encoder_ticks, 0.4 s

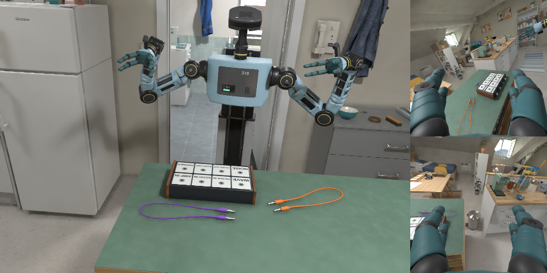R joints 8 55 44 140 60 -87 106, 440 -392 1256, 96 -4 -29, -1 -99 12, 112, tips 19 -66 131, 19 66 131, -19 66 131, -19 -66 131. L joints -5 46 75 129 125 -85 59, 312 347 1291, 72 -69 -7, -68 -67 -29, 112, tips 19 66 131, 19 -66 131, -19 -66 131, -19 66 131. Torso joints 700. Base. Camera 1631 126 1534, -90 -16 -41, -20 98 5
2145,2678,2553,3641,2731,1059,3254,112,19,-66,131,19,66,131,-19,66,131,-19,-66,131,1992,2576,2903,3518,3465,1085,2719,112,19,66,131,19,-66,131,-19,-66,131,-19,66,131,700,0,0,2048

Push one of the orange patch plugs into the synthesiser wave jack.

2144,2678,2552,3640,2731,1059,3254,112,19,-66,131,19,66,131,-19,66,131,-19,-66,131,1992,2575,2902,3518,3464,1085,2719,112,19,66,131,19,-66,131,-19,-66,131,-19,66,131,700,1,-1,2056
